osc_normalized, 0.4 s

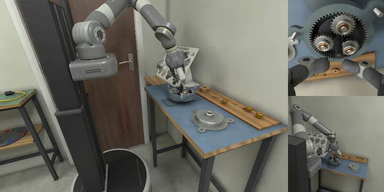R 515 -67 107, 35 -5 -94, 24 97 4, 20, tips 0 -23 158, 30 123 159, 0 20 160, -30 121 161. Camera 176 -758 372, 15 90 -41, 98 -19 -7

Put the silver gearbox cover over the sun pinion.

[0.059, -0.488, 0.033, 0.078, 0.191, -0.157, 0.43, 0.000, -0.060, 0.000, 0.000, 0.004, -0.007, 0.000, 0.059, 0.000, 0.000, 0.006, -0.003]
